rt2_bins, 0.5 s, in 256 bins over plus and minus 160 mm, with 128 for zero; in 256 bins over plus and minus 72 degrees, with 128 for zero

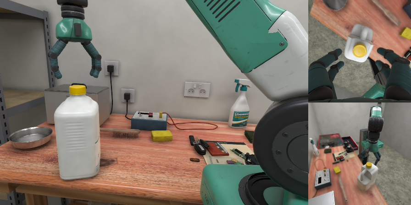R 488 -348 312, 0 0 -100, -84 -54 0, 86, tips 18 -51 147, 18 51 146, -18 50 147, -18 -51 146. Camera 269 215 381, -3 -97 -26, -100 2 4

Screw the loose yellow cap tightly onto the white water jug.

0 128 128 155 128 128 128 81 128 128 128 128 128 128 128 128 128 128 128 128
